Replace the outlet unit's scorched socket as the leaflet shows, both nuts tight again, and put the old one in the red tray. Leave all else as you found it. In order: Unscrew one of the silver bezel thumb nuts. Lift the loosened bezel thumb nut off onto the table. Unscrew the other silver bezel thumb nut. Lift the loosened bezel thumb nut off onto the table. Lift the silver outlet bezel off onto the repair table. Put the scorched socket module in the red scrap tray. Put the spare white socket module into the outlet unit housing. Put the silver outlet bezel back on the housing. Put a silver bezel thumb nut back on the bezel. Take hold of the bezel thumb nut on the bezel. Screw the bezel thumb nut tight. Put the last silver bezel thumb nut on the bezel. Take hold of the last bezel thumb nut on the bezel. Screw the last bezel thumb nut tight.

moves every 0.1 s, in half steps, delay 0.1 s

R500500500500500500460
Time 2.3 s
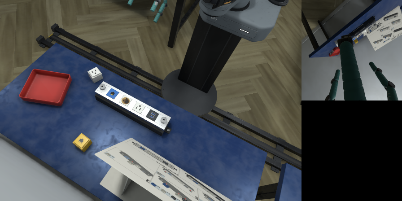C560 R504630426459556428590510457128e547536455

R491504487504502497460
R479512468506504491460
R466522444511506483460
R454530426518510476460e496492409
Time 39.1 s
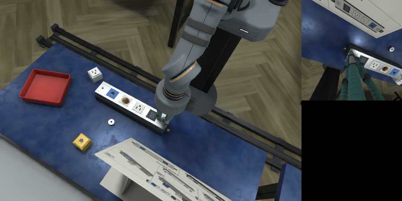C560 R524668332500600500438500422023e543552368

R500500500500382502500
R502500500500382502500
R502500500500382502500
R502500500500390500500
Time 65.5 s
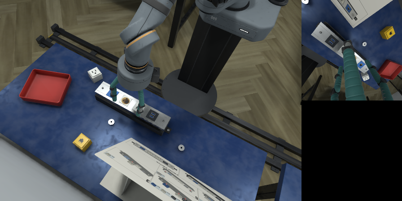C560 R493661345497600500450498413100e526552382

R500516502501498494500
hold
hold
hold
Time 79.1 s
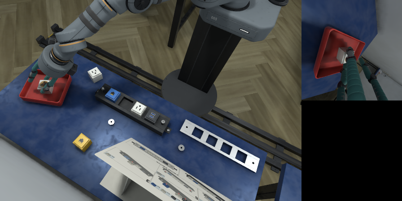C560 R403674369440580499462470413052e494590396

hold
R500502500500500500515
hold
hold
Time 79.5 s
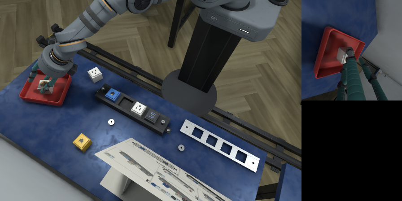C560 R403674369440580499462470413056e494590396

hold
R500494500
R500474500498502500500
R500452500492510500504
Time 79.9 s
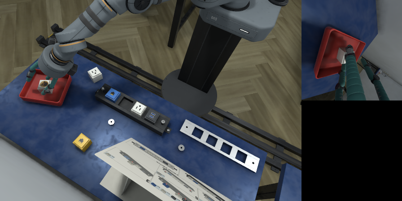C560 R403673369440580499462470413068e494588396

R513438503468538494500
R526438509443568489500
R540456516430582488500
R551478520430586486500
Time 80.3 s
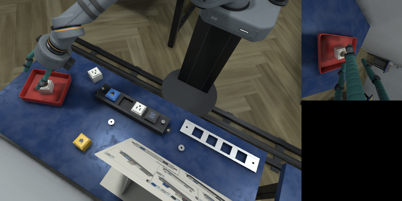C560 R407661370442581496434450444072e497573399

R555494519431586483500
R555502519433586481500
R553506520432588479500
R551506520434588479500
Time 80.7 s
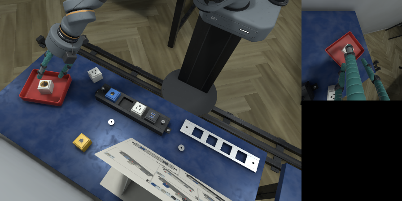C560 R418659374447584489417450525072e503562402

R551504520436588476500
R551504518440586476500
R544504517446576476500
R538504515452568477500
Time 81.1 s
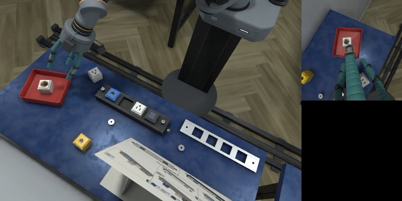C560 R430660378451585482451490587072e505555407

R536504515457564478500
R537504513459562478500
R539504512458562476500
R544504514456564474500
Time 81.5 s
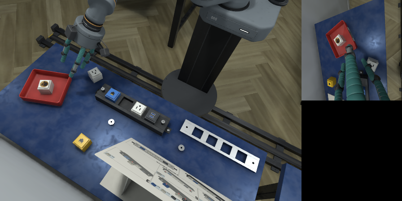C560 R438661382454586478500525597072e505551415

R548504517453570471500
R550508516453570471500
R539520510458562474500
R527530505467550476500
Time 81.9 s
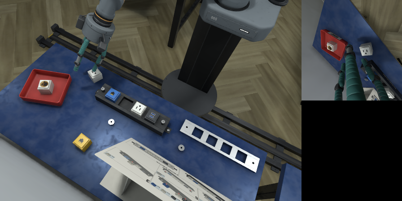C560 R448663385458586473554548569072e508553427

R512524500481528486500
R504512497493508493500
R502502498498500498500
hold
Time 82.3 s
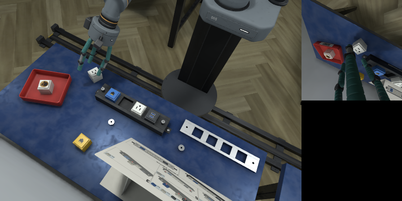C560 R450667386460587470570550552072e509556430

hold
hold
hold
hold
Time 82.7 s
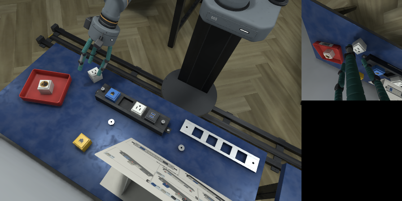C560 R450667386460587470569550552072e509556430

R500514500500500500494
R500528500
R500532498
R500528498500498500500
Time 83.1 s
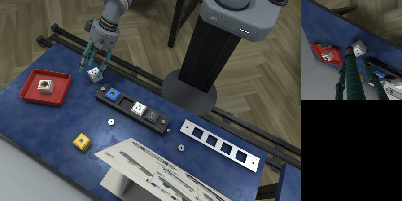C560 R450671386460587470570550552066e508561430

R500522500
R500518500500500500482
R500512500
hold
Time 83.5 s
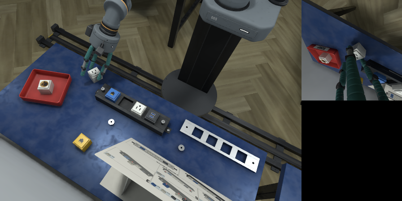C560 R450676386460587470569550552055e508565430

hold
hold
hold
hold
R500500500500500500505
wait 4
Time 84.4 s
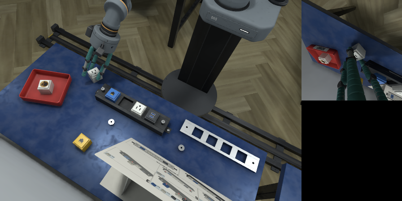C560 R450676386460587470569550552052e508565430

R500478500504492499500
R502456498507482496500
R510446490511470496500
R521444481515458495500
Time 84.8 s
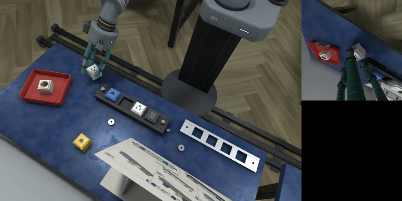C560 R451668385466589469562546563052e506556429

R533444473519446492500e503444467
R551450459522430489500e510468469
R565460448520416490500e510490469
R571472440514406489500
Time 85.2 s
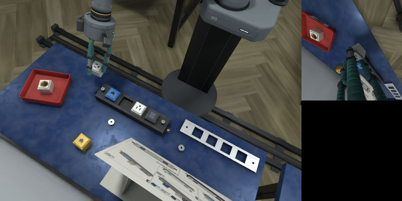C560 R461657376488595470524532591052e508548423

R576482433505402487500
R578486431499402486500
R578486431491404486500
R578488433483408485500
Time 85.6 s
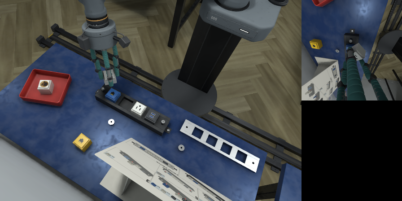C560 R477653362518594473460533585052e506555413

R573502438479416486500
R559532449477428488500
R539552463480446490500
R519554482486470493500
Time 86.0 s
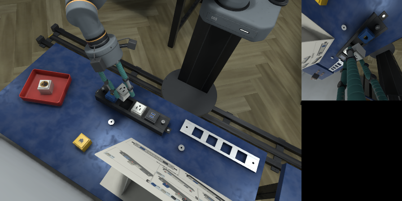C560 R490658351541588475426548547052e501568403

R505540495493488497500
R500520502
hold
R500500500
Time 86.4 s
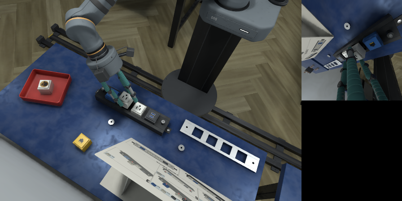C560 R491664350544586474425551542052e499573402

hold
hold
hold
hold
R500500500489500498500
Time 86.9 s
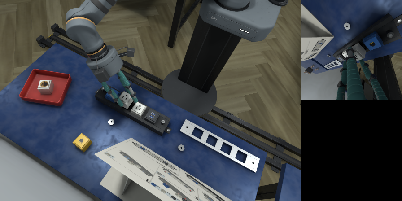C560 R491664350544586475425551542052e499573402

R498502502480500494500
R497504507480500494500
R497506507483500495500
R501510504
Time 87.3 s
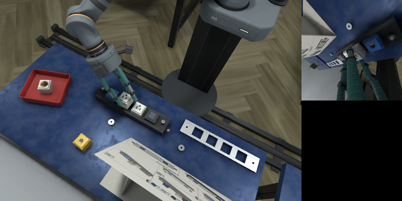C560 R490665351547580463426558534052e497574407

R500510502498500498500
R499506504
R497502507
R498500509
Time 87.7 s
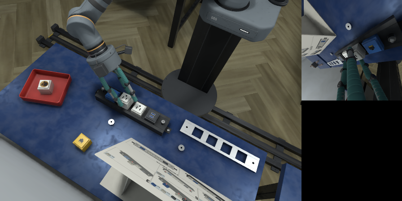C560 R490666352547580462427559534052e496575408

R497500507
R498502500509500502500
R499506496517500505500
R501508496520500506500
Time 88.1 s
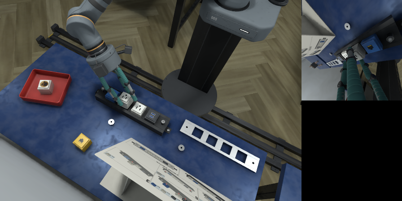C560 R490667352547582467426557537052e497575406

R501506496518500507500
R500506498511500504500
hold
R500506502
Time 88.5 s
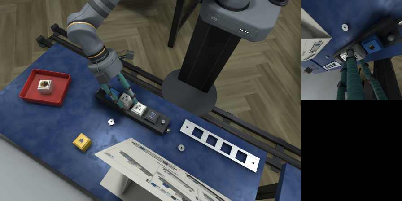C560 R490668351544586474425551541052e498575402

R500506500
R500504500502500502500
R500502500
hold
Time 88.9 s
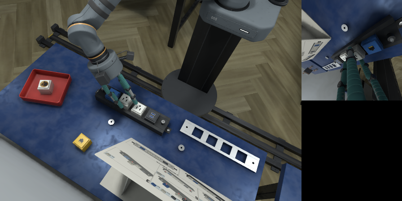C560 R490669351544586475424550542052e499575401

hold
R500506500
R500512498
R500514498
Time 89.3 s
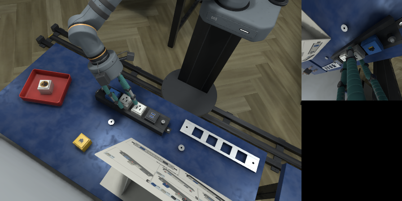C560 R490670351544586475424550542052e498577401

R500510498
hold
R500504500
hold
hold
R500500500
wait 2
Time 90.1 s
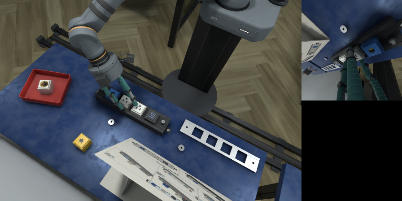C560 R490671351544586475424550542052e498577401

hold
R500500500500500500514
hold
hold
hold
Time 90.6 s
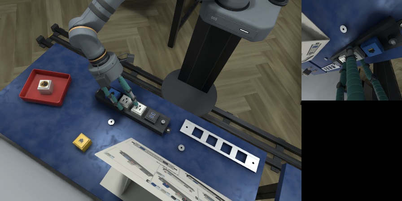C560 R490671351544586475424550542066e498577401

hold
hold
R500492498
R500470500498500500500
R509448496495496505535
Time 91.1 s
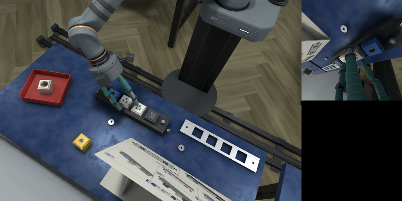C560 R490668350543586474424550541067e499575401

R528434488489486515500
R554438473481478524500
R578466462477472529500
R591492457478468531500
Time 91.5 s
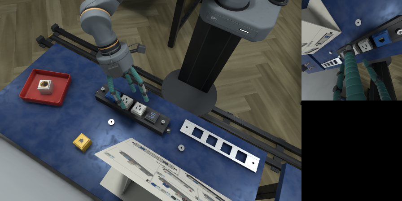C560 R498657346535589469414543527087e506562404

R595504456481466535500
R595504456483464536500
R595504456487460535500
R595504456491458535500
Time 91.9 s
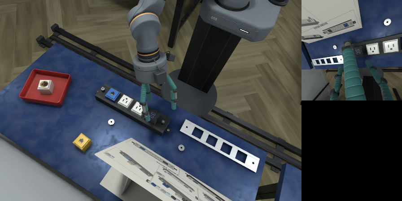C560 R522658335518591464402516492102e528550401

R595506456497456533500
R595504456503456532500
R599506455508454529500e575494440
R599506455511454526500e577496435
